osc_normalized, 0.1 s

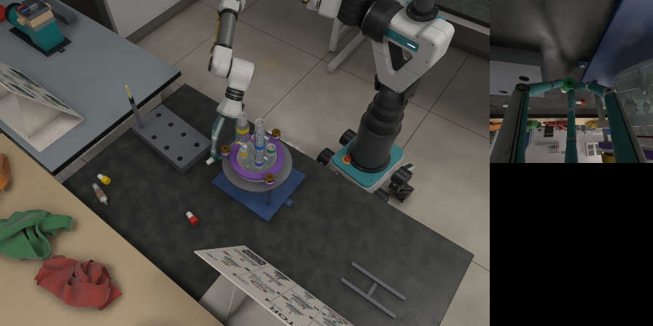R 667 -244 54, 60 21 -77, 10 93 34, 16, tips 0 -25 201, 8 6 200, -7 4 200. Base. Camera 1098 408 1130, -37 -43 -82, -74 67 -2

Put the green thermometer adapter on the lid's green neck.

[-0.003, -0.003, 0.073, 0.000, 0.000, 0.000, 0.98, 0.000, 0.000, 0.000, 0.000, 0.000, 0.000, 0.000, 0.000, 0.000, 0.000, 0.000, 0.000]
